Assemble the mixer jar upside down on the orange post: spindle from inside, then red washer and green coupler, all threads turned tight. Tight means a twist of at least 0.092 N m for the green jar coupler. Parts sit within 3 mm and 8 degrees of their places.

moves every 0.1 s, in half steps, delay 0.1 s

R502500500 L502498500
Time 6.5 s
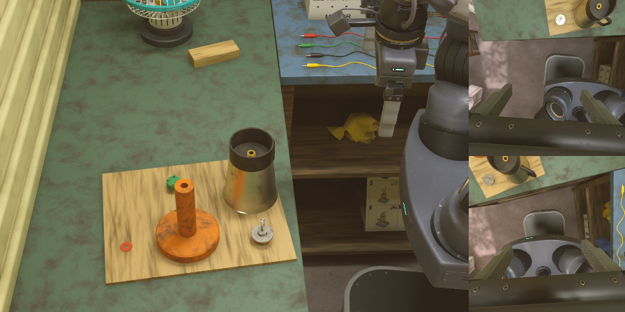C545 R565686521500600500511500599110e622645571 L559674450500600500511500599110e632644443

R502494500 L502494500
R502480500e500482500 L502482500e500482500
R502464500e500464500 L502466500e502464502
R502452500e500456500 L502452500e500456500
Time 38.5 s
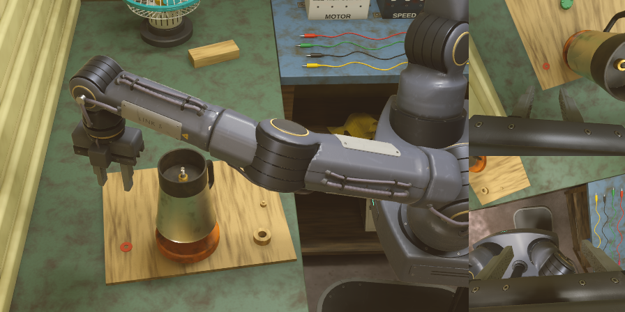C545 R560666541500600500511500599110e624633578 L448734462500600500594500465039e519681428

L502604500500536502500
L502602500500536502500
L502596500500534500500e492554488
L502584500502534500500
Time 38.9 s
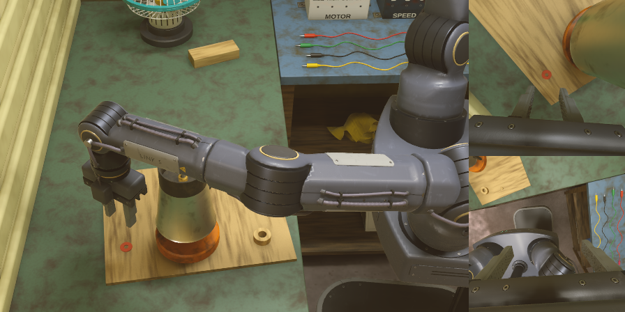C545 R560666541500600500511500599110e624633578 L448755462500600500582500443039e517687425

L502564500502532500500
L502536500500524502500
L502512500
L504500500500502500500
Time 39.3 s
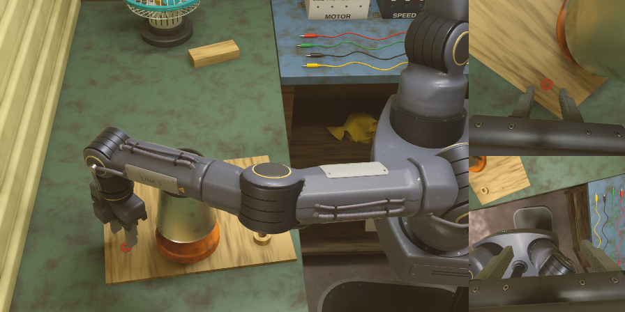C545 R559666541500600500511500599110e624633578 L448767462500600500569500428039e516696424

hold
L502498500
L500506500
L500520500
L502530500
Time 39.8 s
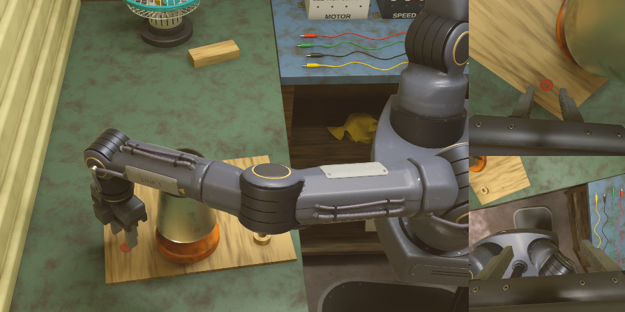C545 R560666541500600500511500599110e624633578 L448768462500600500569500428039e516696424

L502530498
L502524498
L502516500
L502506500
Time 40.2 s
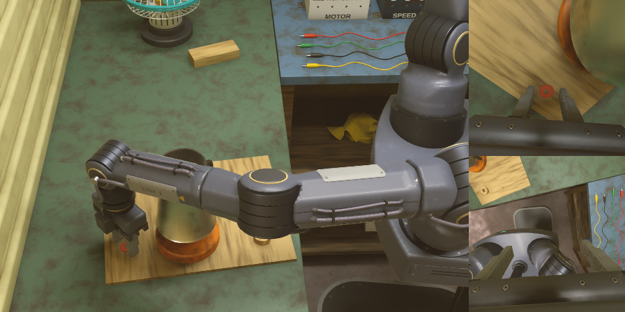C545 R559666541500600500511500599110e624633578 L448774462500600500569500428039e515699424

L502502500500500500481
hold
hold
hold
hold
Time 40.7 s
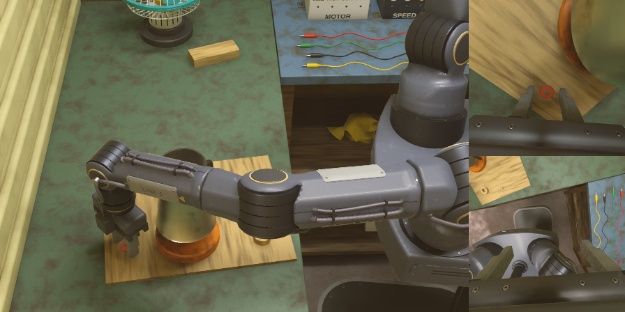C545 R560666541500600500511500599110e624633578 L448774462500600500569500428034e515700424

hold
hold
hold
L502480500500488500500
L502452500500474500500
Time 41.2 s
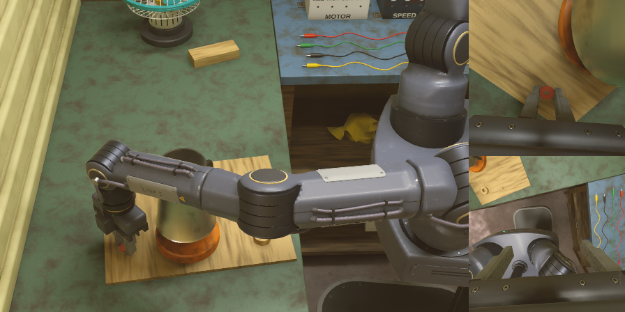C545 R559666541500600500511500599110e624633578 L448774462500600500570500428022e515700425

L502422500500466500500
L504408500500464500500e506458500
L502402498500464500500e508456504
L502400498500464500500e508456510
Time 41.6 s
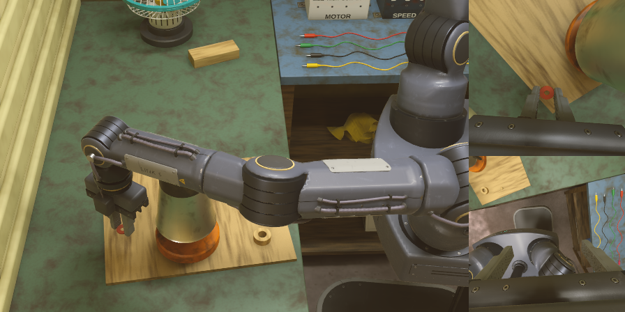C545 R560666541500600500511500599110e624633578 L448758462500600500585500448022e516692424

L502400500500464500500e506458516
L504402500500462500500e508460516
L510402502500462500500
L520406502500462500500
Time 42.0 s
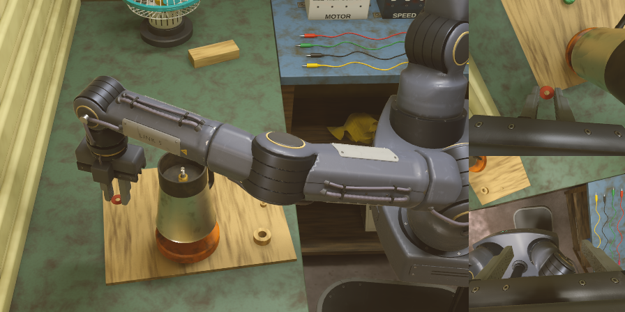C545 R559666541500600500511500599110e624633578 L448736462499600501597501475022e518682426

L534412505500462498500
L550420507500464498500
L570434513500464500500
L582452513500464500500e541448455
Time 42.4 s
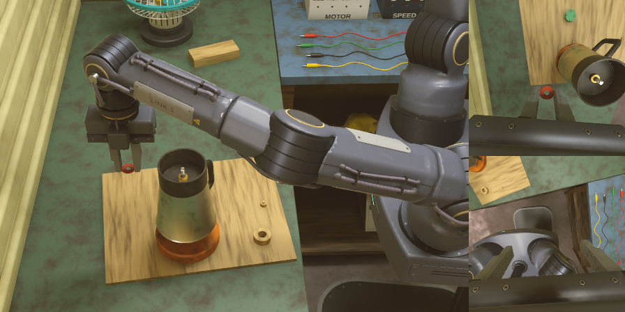C545 R559666541500600500511500599110e624633578 L457717463500600500600500503022e523671425

L586474512500464500500e539456455
L586490514500464498500e539462459
L566504511500466498500
L542512507500470500500
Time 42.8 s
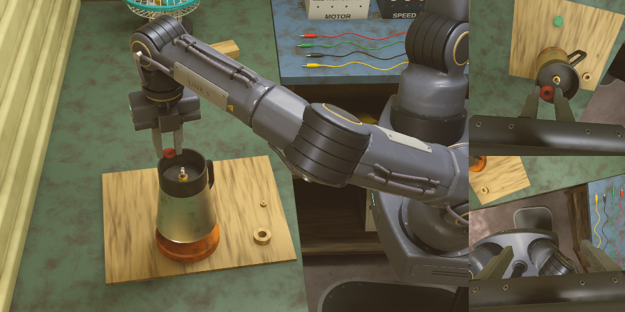C545 R560666541500600500511500599110e624633578 L475713466500600500596500529022e533660415

L522510504500482500500
hold
hold
L502518500
